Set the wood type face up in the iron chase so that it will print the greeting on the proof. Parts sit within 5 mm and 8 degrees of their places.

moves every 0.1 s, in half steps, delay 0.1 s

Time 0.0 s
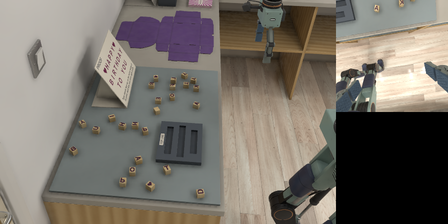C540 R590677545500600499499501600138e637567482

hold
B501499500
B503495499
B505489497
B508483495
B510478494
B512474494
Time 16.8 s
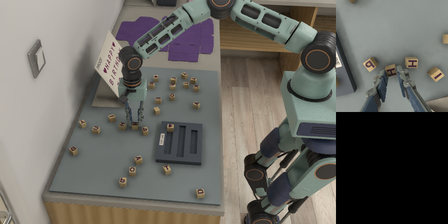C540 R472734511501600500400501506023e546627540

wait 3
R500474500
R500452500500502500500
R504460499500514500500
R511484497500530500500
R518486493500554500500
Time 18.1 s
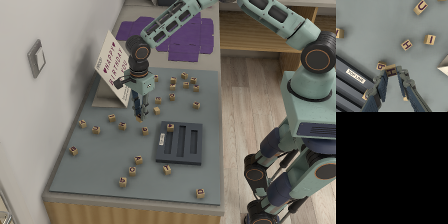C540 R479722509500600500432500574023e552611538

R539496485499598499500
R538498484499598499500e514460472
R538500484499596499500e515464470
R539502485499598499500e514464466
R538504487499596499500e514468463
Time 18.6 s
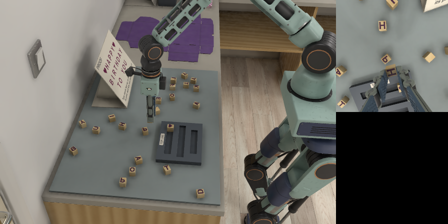C540 R490720504499600499520501598023e557598530

R537506485499596499500e512472462
R537512485499596499500e511476460
R537514485500596500500e507478459
R537514485500594500500
R531512488499586499500
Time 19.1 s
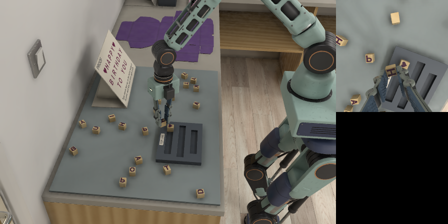C540 R500723501499600499590501543023e560591519

R523510491499564499500
R514508494500540500500
R508508497501518499500
R503508500500506500500
R499506501
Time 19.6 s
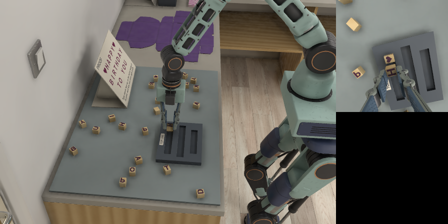C540 R506726498499600499600501492023e561588512

hold
hold
R501510501
R501520504
R500522503
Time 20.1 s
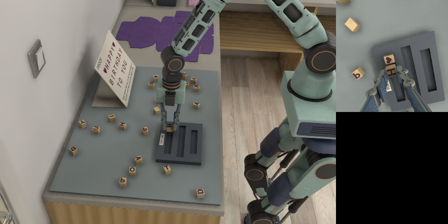C540 R506727499499600499600501491023e560589512

R499516501
R500514503
R500514503
hold
R501502501
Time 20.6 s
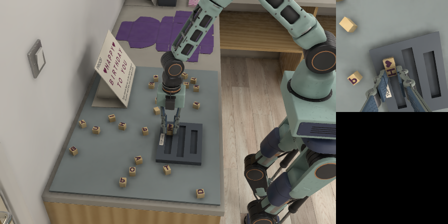C540 R506732499499600499600501491023e558592512

hold
hold
R500502503501500499510
R500502503501500499509
R501502501500500500500
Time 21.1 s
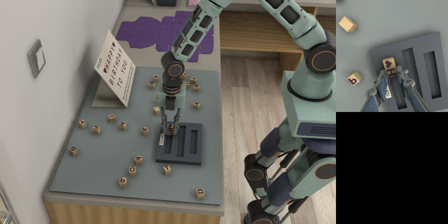C540 R506732500499600499600501491024e557592512

hold
hold
hold
R499480499
R499460501
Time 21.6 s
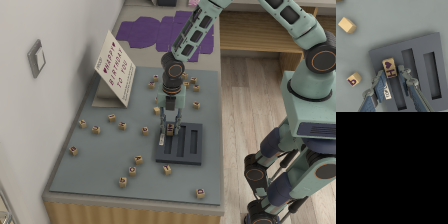C540 R506733500499600499600501491032e557592512

R506460508500504500500
R514474520500508500500
R529478545500514500500e530478527
R540476567499518499500
R552482581500520497500
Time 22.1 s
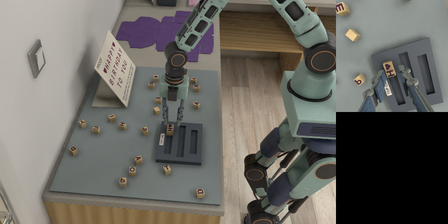C540 R509724505498600500599501485032e564585515

R556496586501522499500
R556508586501524499500
R555512587500524497500
R552522581500522497500
R547530574501520499500
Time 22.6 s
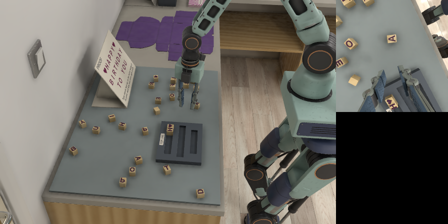C540 R524723528499600500594500465032e573580524

R535526553500514500500
R522516532500508500500
R510506515503504500500
hold
hold
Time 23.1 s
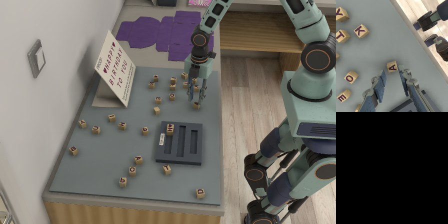C540 R532729541500600500589500454032e574582531

hold
R503516500
R504530501500502500500
R503528500
R500518500
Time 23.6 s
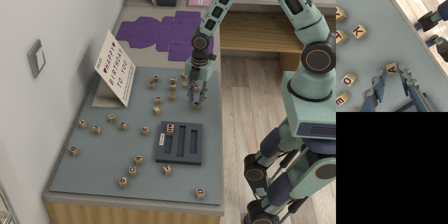C540 R533732541500600500588500453032e571584531

hold
hold
R500500500
R500500500500500500482
hold
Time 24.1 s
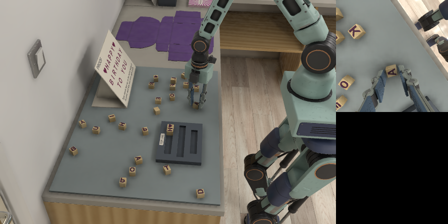C540 R533734541500600500588500453032e570585531

R500500500
hold
hold
hold
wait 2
R500476500e520486503
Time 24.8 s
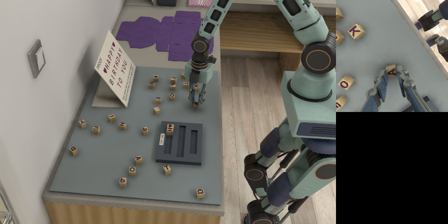C540 R533734541500600500588500453023e570585531

R499452499
R496454490499496499500
R486468475499492499500
R470466454500488500500
R458458428500482500500
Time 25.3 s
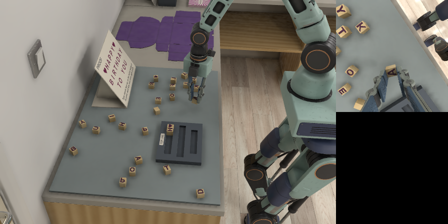C540 R530724537500600500590500457023e576580529

R448470410501478499500
R441490400500476500500
R440502399499476499500
R440506399499476499500e460524469
R442518402499478501500e456532471
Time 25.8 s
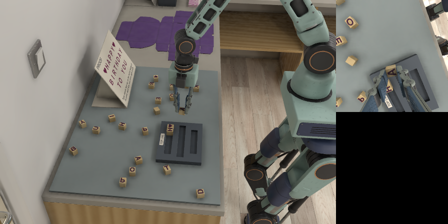C540 R516720512501600500597499477023e571581517

R451528413499480501500e454534469
R465526438499484501500
R478518462499490501500
R489512483
R497510497
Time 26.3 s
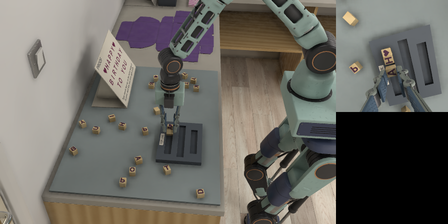C540 R506725494501600500600499492023e560589510

R499506501
hold
R500500500
hold
R501502501
R500510503
R501518504
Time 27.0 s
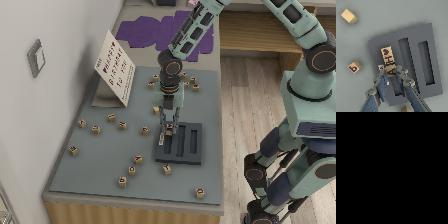C540 R506727494501600500600499491023e559590510

R500518503
R500516503
R500516503
R500514503
R500508503
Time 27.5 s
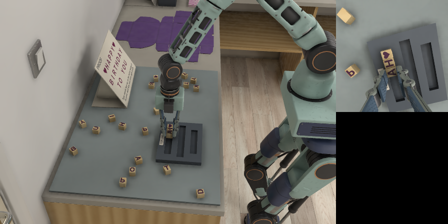C540 R506731495501600500600499491023e557592510

R501504501
hold
hold
R501502501500500500510
R501502501500500500509
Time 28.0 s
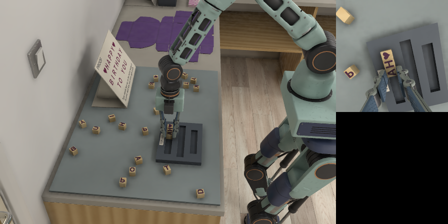C540 R506732495501600500600499492023e556593510

hold
R499500499
hold
hold
hold
R500478500
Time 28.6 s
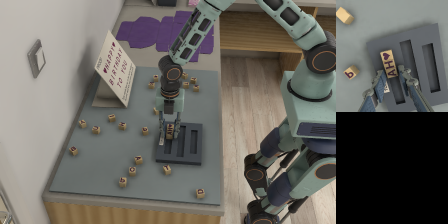C540 R506733495501600500600499491032e556593510

R500462500500498500500
R496468501500488500500
R490484504500472500500
R480486509500448500500
R473480510500424500500e498510540
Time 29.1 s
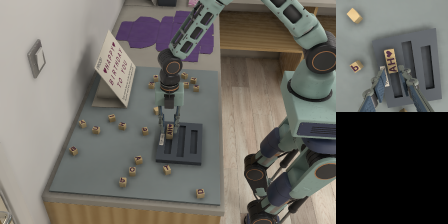C540 R505726495500600500600500502032e559590511

R468486513500412500500e492518545
R463496515500410500500e485526544
R461504515500408500500e482534541
R461510515500406500500e481538540
R463514515500408500500e481540537
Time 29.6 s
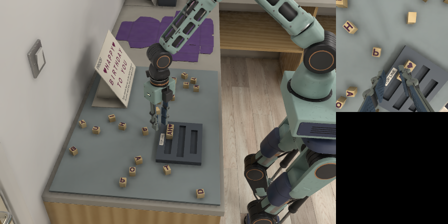C540 R495724499500600500567500574032e556596522

R463514515500408500500e481542534
R465516513500410500500e482544533
R466516512500416503500e485542530
R475512509500438503500
R486506506500462500500
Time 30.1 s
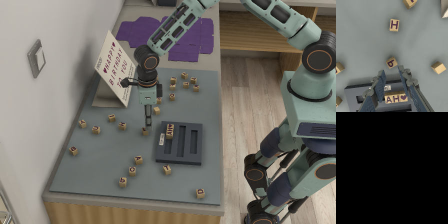C540 R485728502500600500487500599032e551608532

R493502501500482500500
hold
hold
hold
R500516500
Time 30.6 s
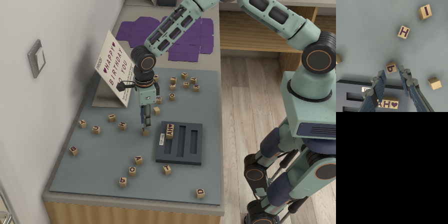C540 R483728503500600500470500595032e550610533

R500528500500502500500
R501528499
R500518497
R500508500
hold
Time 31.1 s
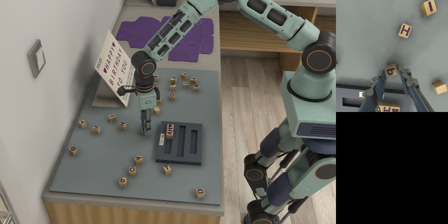C540 R483734503500600500471500596032e548613533

R501500501500500500482
R500500500
hold
hold
hold
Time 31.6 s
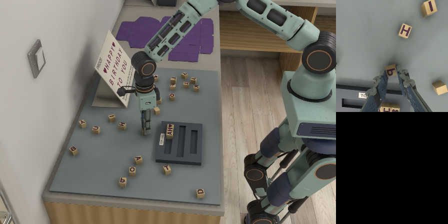C540 R483734503500600500471500596023e548613533

hold
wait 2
R500476500
R501454499500502500500
R506460497500512500500
R510480493500528500500
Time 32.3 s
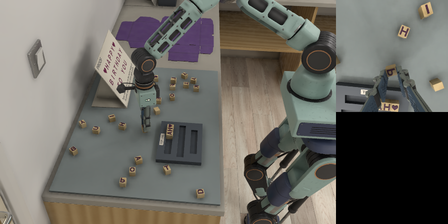C540 R483729503500600500472500596023e550610533

R515482487500552500500e511472486
R524476481500574500500
R530474481500586500500
R534476477499590499500
R535486476499592499500
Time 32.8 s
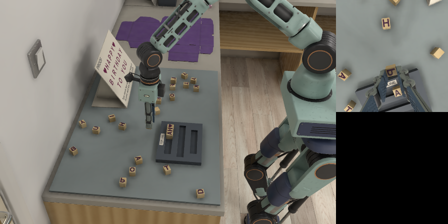C540 R489723499499600500527500596023e554600527

R537498474500592500500e517468460
R538508473500592500500e514474460
R539512474499594499500
R535514476499590499500
R534516477500582500500
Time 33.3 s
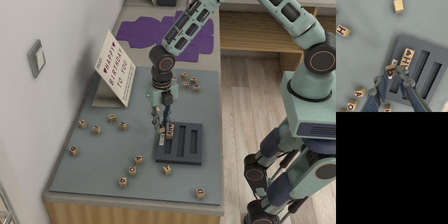C540 R499722492500600500592500540023e558592515

R525512483500560500500
R515506490500538500500
R506506497500518500500
R501510499
R500508500500500500500
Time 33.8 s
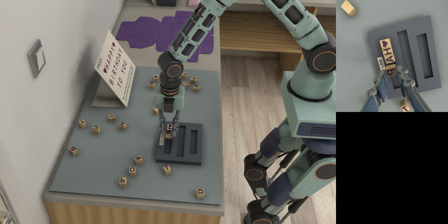C540 R505725489500600500600500492023e560589507

R500502500
hold
hold
R500510503
R500518506
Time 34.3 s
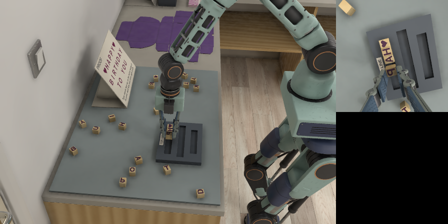C540 R505726489500600500600500492023e559590507

R500520503
R501518501
R500516503
R500514503
R500508503
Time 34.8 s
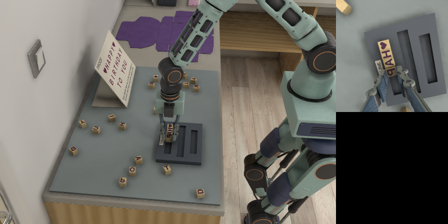C540 R505731489500600500600500492023e557592506

hold
R501502501
hold
R501502501500502500510
R501502501500502500509
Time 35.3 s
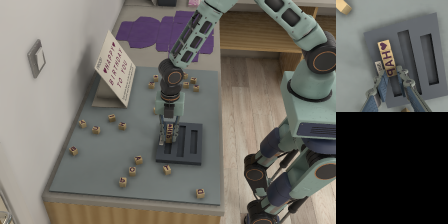C540 R505732490499600500600501492023e556593507

hold
hold
hold
hold
R499480499e509490508
R497460497500498500500
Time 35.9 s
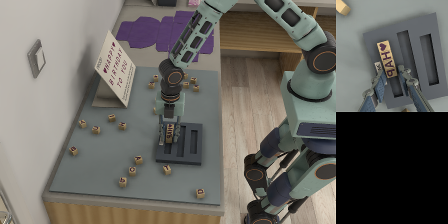C540 R506732490500600500600500491032e556593506

R493460490500488500500
R483472475500472500500
R460476450501448499500
R443476424501424499500
R431486407500414500500
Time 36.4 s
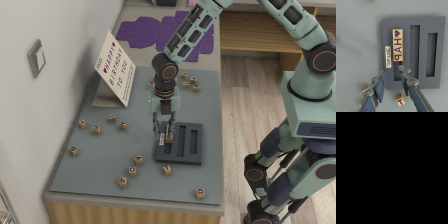C540 R499723481500600500598500522032e558591507

R427496400500410500500
R425504399500408500500e447578471
R425510402500410500500e450588465
R428522407500410503500e451598452
R435534414500416503500
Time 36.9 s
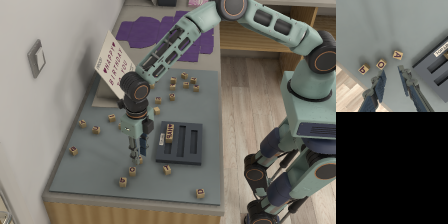C540 R479723454501600500547499588032e545610499

R453532437499438501500
R470522462499462501500
R486508483500482503500
R497502494
hold
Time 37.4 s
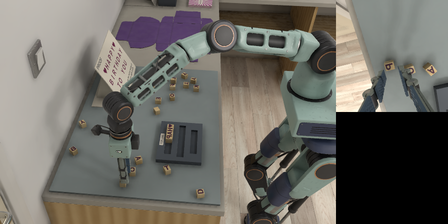C540 R470728442501600501506499600032e539630488

hold
R493506499
R487512496
R491518497
R499520499
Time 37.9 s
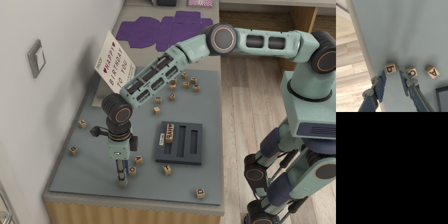C540 R469730442500600500507500600032e539632487

R500520500
R499516499
hold
R500504500
R500500503499500501482
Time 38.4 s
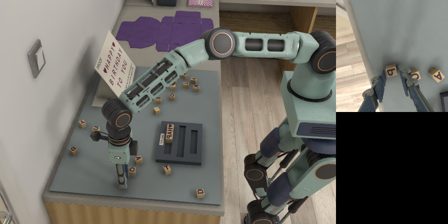C540 R468734441500600500507500600032e538635486

hold
hold
hold
hold
hold
R501476499
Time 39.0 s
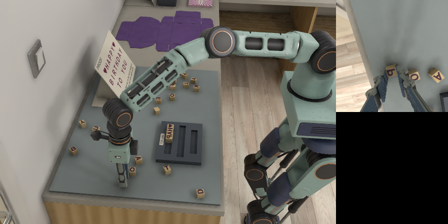C540 R468734442500600500507500600023e538634487

R501452501500502500500
R507452510500514500500
R519468521501528499500
R537466542500552497500
R554456562499574499500e529404556
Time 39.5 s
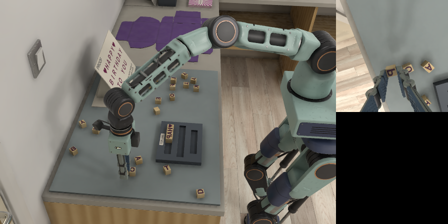C540 R471725444499600500517500598023e540625489

R567468580500586500500e540400559
R576490585499590499500
R580502590500592497500
R579504591500592497500
R574516587500590497500
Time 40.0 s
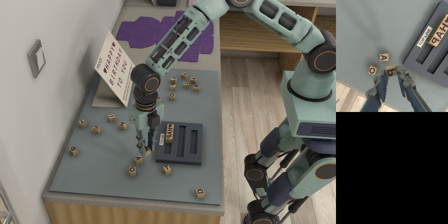C540 R489719465499600500583501556023e551599502

R567528577500584497500
R547526555501560499500
R530518535501538499500
R513512515501518499500
R504510504
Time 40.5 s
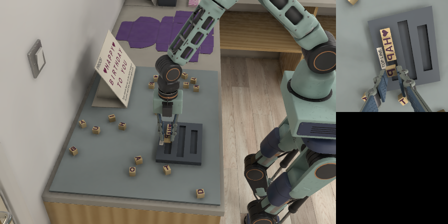C540 R504725483500600500600500493023e559590505

R501506499
hold
hold
hold
R500510503
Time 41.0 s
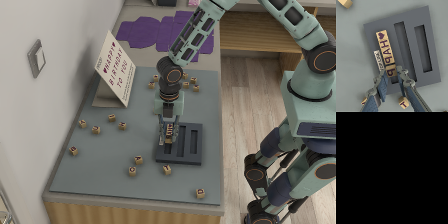C540 R505726484500600500600500491023e558590504

R500520506e490512507
R499522504e490512507
R499516501e493510501
R500514500e493508499
R500514503
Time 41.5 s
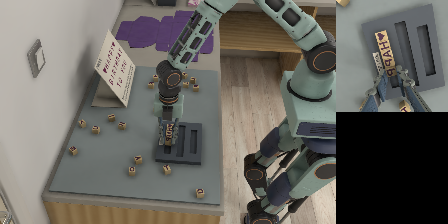C540 R505731485500600500600500491023e556593505

R500510503
hold
hold
R501502501500500500510
R501502501500500500509
hold
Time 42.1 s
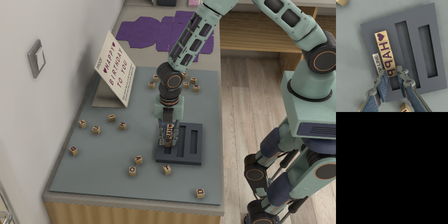C540 R505732485500600500600500491026e555594505

hold
hold
hold
R499480499
R499460501500498500500
R504460513500486500500
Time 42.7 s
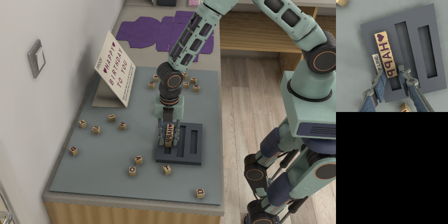C540 R505731485500600500600500491032e556593505

R509470531500470500500
R518472565500444500500
R525468594500418500500
R532478616500404497500e541484599
R535494624500400497500e539496606
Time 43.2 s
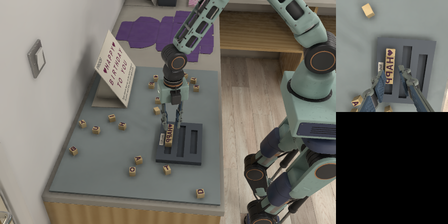C540 R508721498499600500594501533032e564586517

R534502626500398500500e543504601
R535500627500396500500e549508598
R535500627501398499500e552512596
R535502627501400499500e555518593
R534502626501400499500e560524587
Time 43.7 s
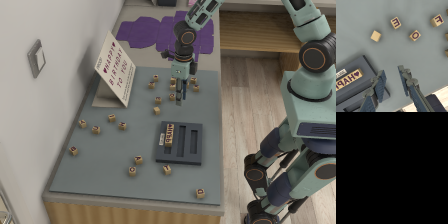C540 R518720533500600500525500597032e577587545

R537502628501398499500e565530586
R535508627501398499500e563536581
R535516624501398499500e562546577
R532530616500402500500e556556572
R529538604501408501500e547558563
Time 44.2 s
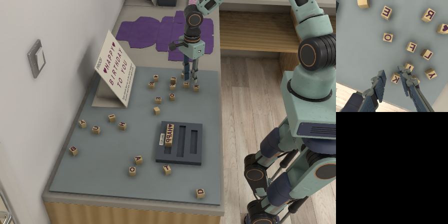C540 R527722568500600499435501576032e595596569

R522532578503432500500e533546543
R513520547503460500500e517528522
R506508520503480500500
hold
R499500499
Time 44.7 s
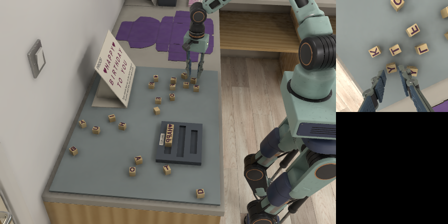C540 R532729586500600500405500531032e603607580

R499500499500500500500
hold
hold
R500514500
R503528500
